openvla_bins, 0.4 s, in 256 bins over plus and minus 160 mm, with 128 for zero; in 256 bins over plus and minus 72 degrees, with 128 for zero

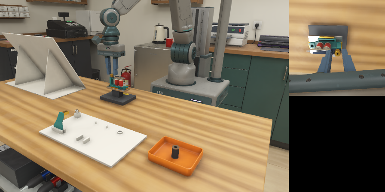R -141 -105 913, -1 93 36, -90 -17 40, 23. Base. Camera 353, 1 -93 -36

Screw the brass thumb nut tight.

128 126 128 128 49 98 54 128 128 128
